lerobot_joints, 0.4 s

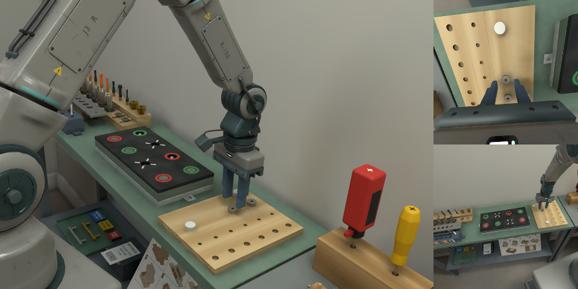R joints -2 36 -11 111 12 34 -3, 531 -57 54, 0 0 -100, 24 97 0, 36. Torso joints 531. Base. Camera -146 -526 552, 72 56 -42, 63 -77 6
{"j1.pos": -1.8, "j2.pos": 35.9, "j3.pos": -11.1, "j4.pos": 111.2, "j5.pos": 12.1, "j6.pos": 34.2, "j7.pos": -3.4, "grip.pos": 33, "t1.pos": 530.6, "forward.pos": 0.0, "left.pos": 0.0, "turn_left.pos": 0.0}

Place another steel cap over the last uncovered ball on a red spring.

{"j1.pos": -1.3, "j2.pos": 37.7, "j3.pos": -10.5, "j4.pos": 111.3, "j5.pos": 12.6, "j6.pos": 32.3, "j7.pos": -3.8, "grip.pos": 33, "t1.pos": 530.6, "forward.pos": 0.0, "left.pos": 0.0, "turn_left.pos": 0.0}
